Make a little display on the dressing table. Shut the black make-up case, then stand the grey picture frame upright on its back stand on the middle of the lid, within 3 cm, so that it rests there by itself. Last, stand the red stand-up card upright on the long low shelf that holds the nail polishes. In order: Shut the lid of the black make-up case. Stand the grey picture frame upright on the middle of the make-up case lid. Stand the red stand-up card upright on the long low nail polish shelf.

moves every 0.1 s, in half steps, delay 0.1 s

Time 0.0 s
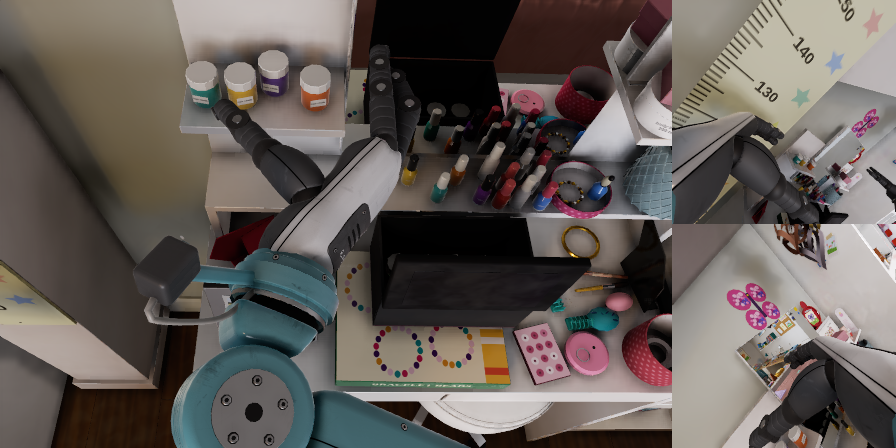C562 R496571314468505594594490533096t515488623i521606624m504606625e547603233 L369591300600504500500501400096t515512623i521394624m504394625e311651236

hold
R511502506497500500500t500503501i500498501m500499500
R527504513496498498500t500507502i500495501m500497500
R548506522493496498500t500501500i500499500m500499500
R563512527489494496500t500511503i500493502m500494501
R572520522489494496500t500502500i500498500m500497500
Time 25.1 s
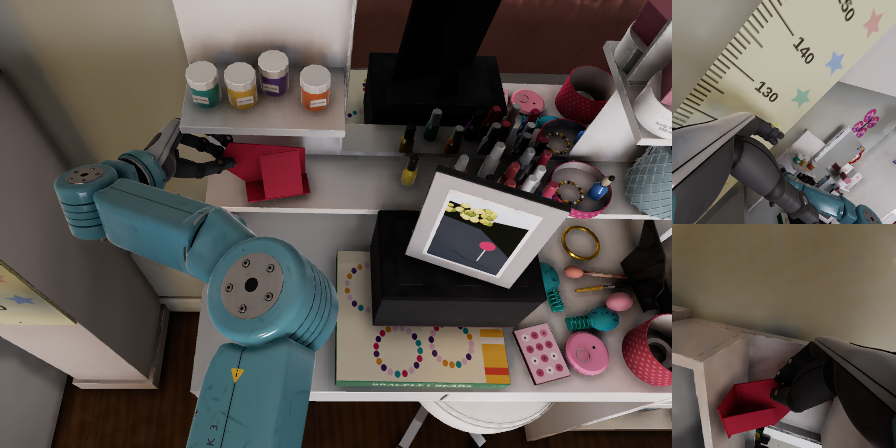C562 R466661363579556523479489597000t516539624i522551625m504553625e490611289 L369591300600505500500501400096t515512623i521394624m504394625e311651236

R501510502
R500504500
R500502500501500502500
hold
hold
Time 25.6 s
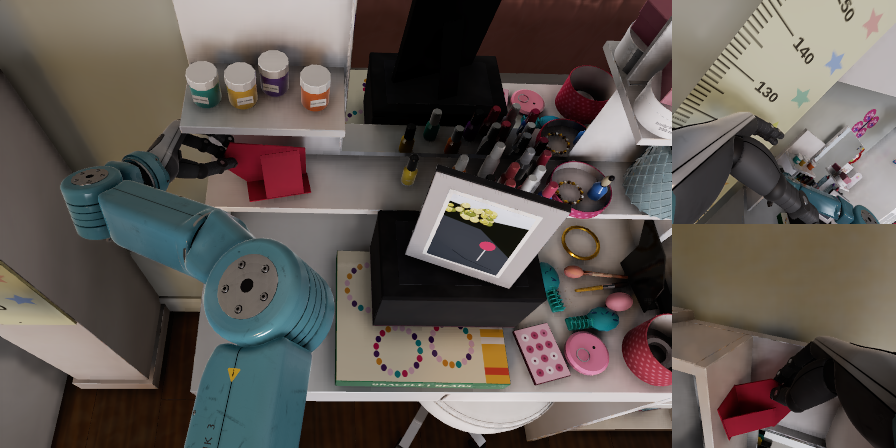C562 R466663364579556524479488597000t515539624i522551625m504553625e489612289 L369591300600505500500501400096t515512623i521394624m504394625e311651236

Rt501507498i499494498m500497499
Rt500502500i500498500m500499500
Rt500499500i500501500m500501500
Rt500499500i500501500m500501500
Rt500498500i500505501m500502500
R500500500t501498500i500505500m500503500
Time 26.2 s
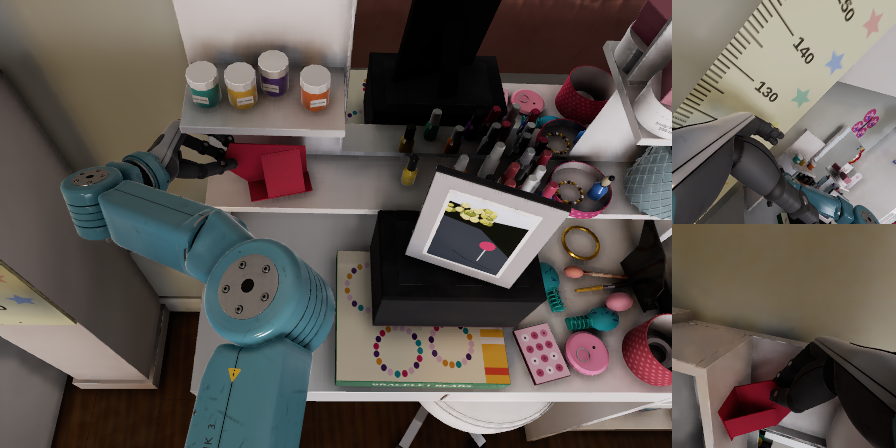C562 R466663364579557524479488597000t515537624i522550625m504554625e489612289 L369591300600505500500501400096t515512623i521394624m504394625e311651236

Rt501495500i501510500m500507500
Rt500492500i500514500m500509500
Rt500494500i500511499
Rt500498500
hold
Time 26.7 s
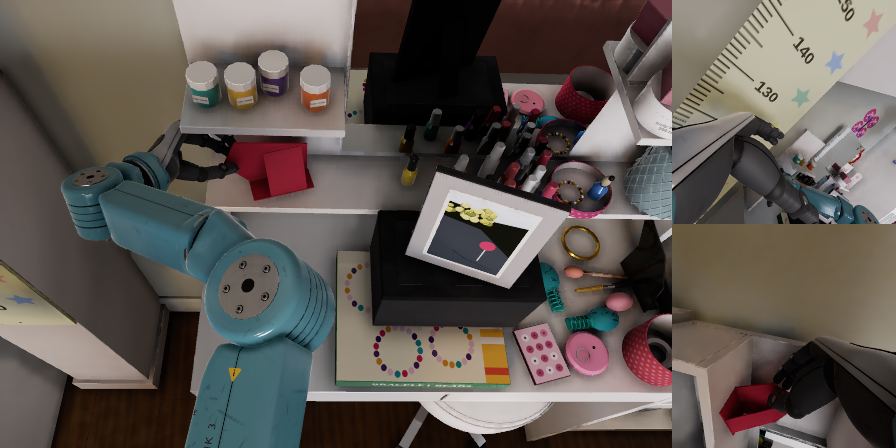C562 R466663364579557524479488597019t515529624i521563625m504563625e489612289 L369591300600505500500501400096t515512623i521394624m504394625e311651236

hold
R497500500t500499500i500501500m500501500
R486498496500496500500
R472494492500492500500t500497500i500503500m500503500
R455492488500486500500
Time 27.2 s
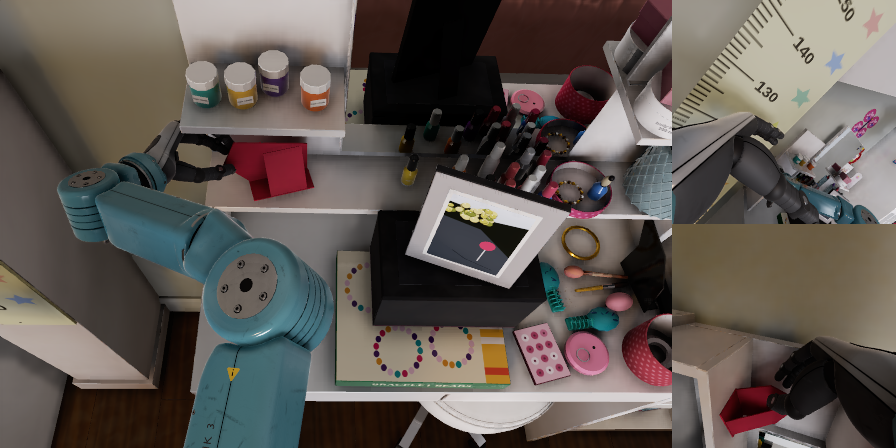C562 R463662364578557526476488596022t515528624i521565625m504565625e488611289 L369591300600505500500501400096t515512623i521394624m504394625e311651236

R446492483500484500500
R452494473500488500500t500499500
R465496459500492500500t500498500i500502500m500502500
R479498442500492500500
R488498428500492500500t500497500i500503500m500503500
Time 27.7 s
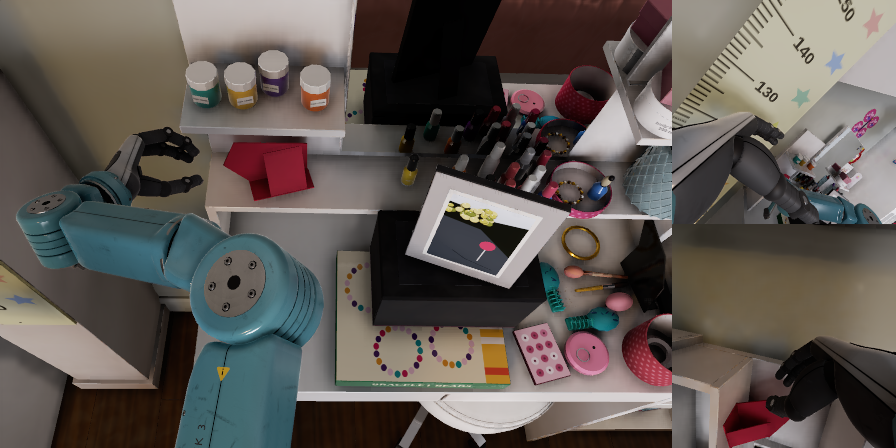C562 R453661357575556534466488593027t515526624i521568625m504568625e487610289 L369591300600505500500501400096t515512623i521394624m504394625e312651236

R496500422499490498500t500497500i500503500m500503500
R498500422499488498500
R502500435498490501500t500497500i500502500m500502500
R503500455498492501500
R502500477
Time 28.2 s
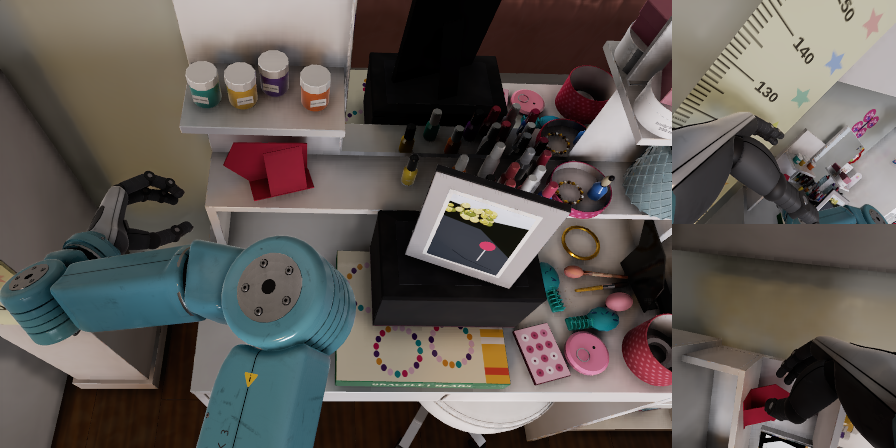C562 R451661337571557542456488589035t515522624i522572625m504572625e495606287 L369591300600504500500501400096t515512623i521394624m504394625e312651236

hold
hold
hold
hold
hold
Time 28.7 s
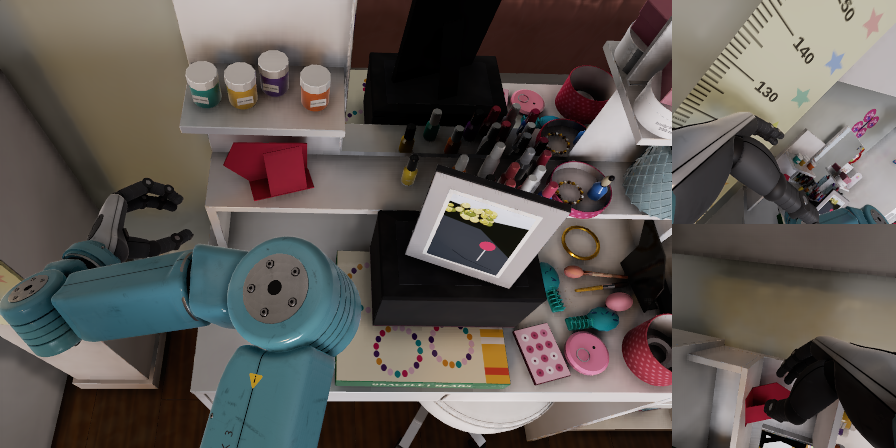C562 R451661336571557542456489589036t515521624i522572625m504572625e495606287 L369591300600505500500501400096t515512623i521394624m504394625e312651236

hold
hold
hold
hold
hold
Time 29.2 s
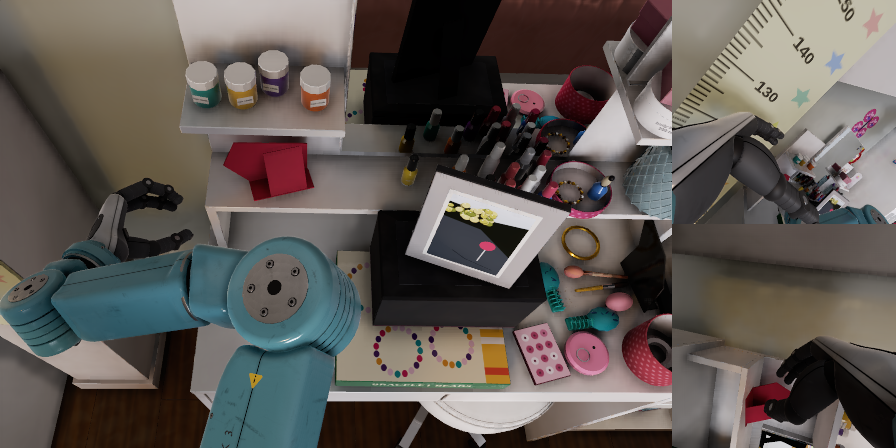C562 R451661336571557542456489589036t515521624i522572625m504572625e495606287 L369591300600505500500501400096t515512623i521394624m504394625e311651236

done
